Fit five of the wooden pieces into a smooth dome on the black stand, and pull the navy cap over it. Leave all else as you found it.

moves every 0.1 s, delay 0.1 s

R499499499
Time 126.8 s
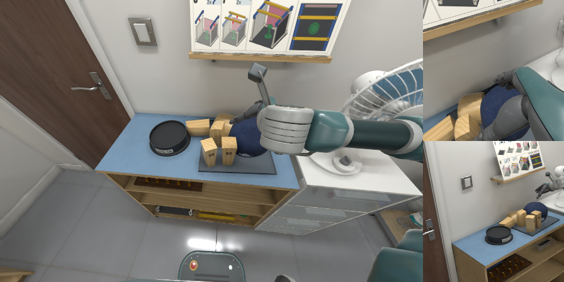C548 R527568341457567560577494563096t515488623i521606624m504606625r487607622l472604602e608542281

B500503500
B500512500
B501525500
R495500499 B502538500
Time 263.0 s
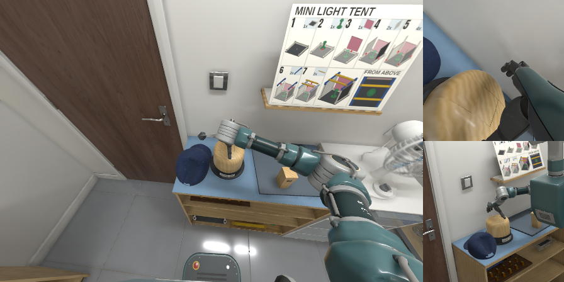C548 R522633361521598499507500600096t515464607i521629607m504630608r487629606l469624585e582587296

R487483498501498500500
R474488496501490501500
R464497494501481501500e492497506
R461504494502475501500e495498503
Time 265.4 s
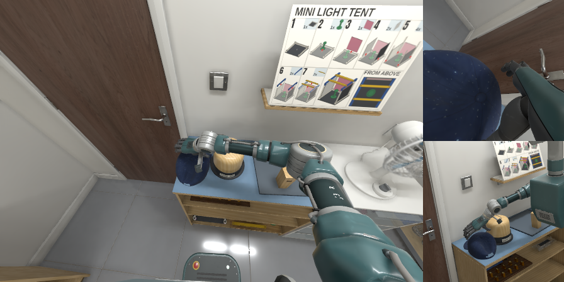C548 R475649359509592537403501523096t516464606i521630607m504630608r488631605l469625583e567584305

R499519499
R499518498
R499512499
hold
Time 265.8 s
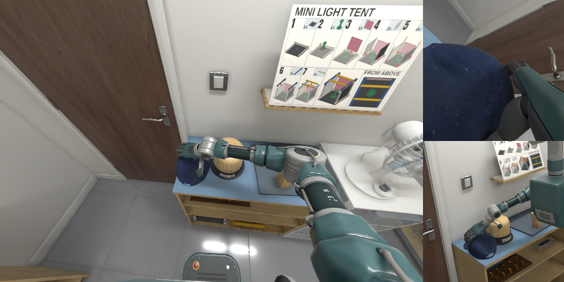C548 R475657359509592537402501522096t515464606i521630607m504630608r488631605l469625583e565588304

Rt499500500
hold
Rt500500501
hold
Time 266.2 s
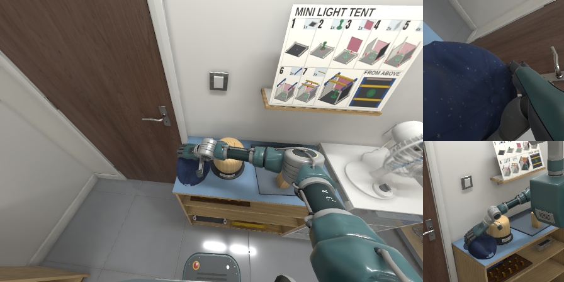C548 R474659359509592537402501522096t514463606i521630607m504630608r488631605l469625583e564589304

R500500499
hold
R500500499
hold
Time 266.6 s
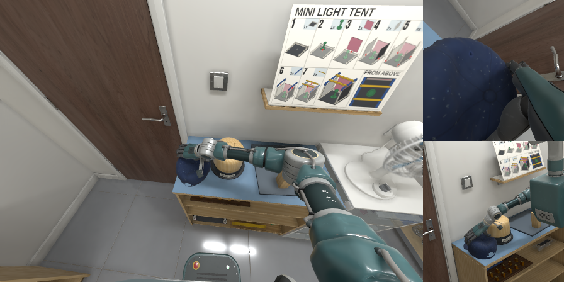C548 R475659359509592537402501522096t515463607i521630607m504630608r488631605l469625583e565589304

Rt500500499
hold
Rt489505504i502495506m500495507r498495506l496494508
Rt484517511i501495506m500493507r499490508l497494507
Rt486527515i501486508m499488507r498484508l499495506
Rt489523510i501484508m499487506r498484507l501488510
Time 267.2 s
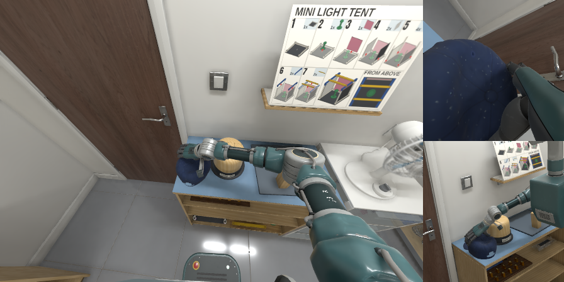C548 R475659359509592537402501522096t506468611i523627611m504626613r486626610l466620589e565589304

Rt498531508i504489506m498487505r495484506l496487510
Rt503542506i503483506m499484504r496483505l495486510
Rt506541504i502483505m499484503r498483503l496485508
Rt505532501i500483504m500485503r501483502l497484507
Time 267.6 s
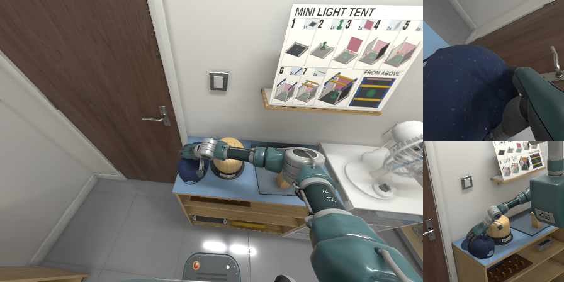C548 R475659359509592537402501522080t499512625i526606621m502608620r482603618l463604602e565589304

Rt503518499i499485502m500487502r502483501l498484506
Rt502513498i498486502m500487502r502484500l500484504
Rt502512497i498487501m500487501r502485499l503485503
Rt503513496i499488501m501488501r502486499l505486502
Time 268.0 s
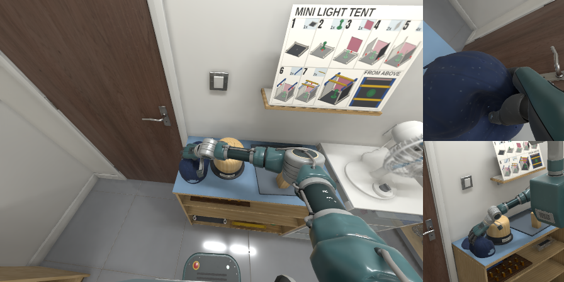C548 R475659359509592537402501522042t504534625i525589624m502593623r483586620l461586609e565589304

Rt503513495i499488500m501488500r502487500l506486500
Rt503511496i499488500m501488500r502488499l506486499
R499496499i499488500m500488500r502488499l506487498
R499488499i499488499m500488499r502488498l506487497e502491504
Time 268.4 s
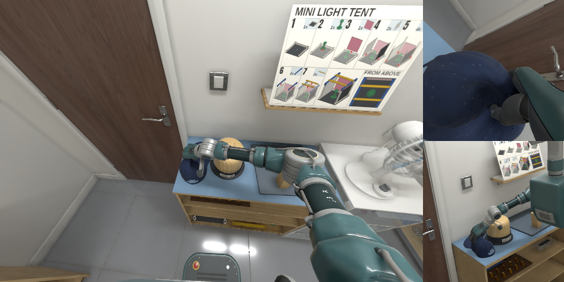C548 R475659359509592537402501522013t507546621i523572625m503576624r485570619l468565610e565589304

R499479499i499488498m500488498r502488498l506487496
R497473500i499487497m501488497r502488497l505489496
R496468501i499488497m501488497r501488497l504492496
R495461503i499488497m501488497r501489496l503495496
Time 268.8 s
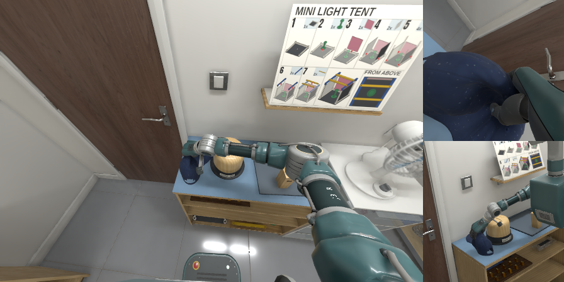C548 R474651359509592537402500522000t508547621i522560623m504564622r487558617l474552606e566584305

R496454505i498488496m501488496r501489496
R499446506i498488495m501488495e503470508
R506442508m501488495e508466506
R516443508500501500500m500489495e515466502
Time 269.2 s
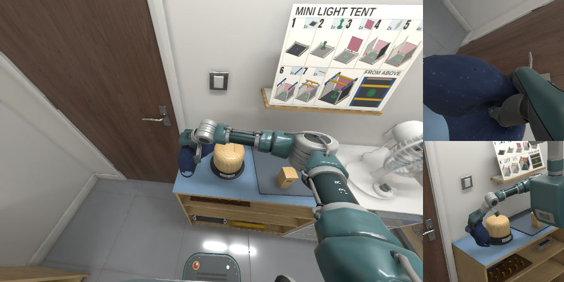C548 R474633361509592537402500522000t509541623i521551621m505555621r488547614l477547602e567575308

R529449508
R543460507i500494497
R554472505
R559483504
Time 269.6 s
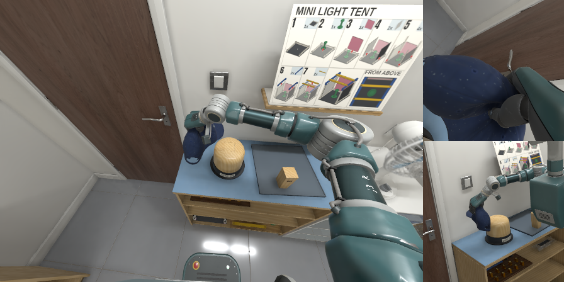C548 R488610366509592537403500523000t508539624i520549620m504553621r488545614l477547602e582561304

R557490504e536492477
R551496504499501499500e529496479
R543500504e523501481
R535508503e518505484
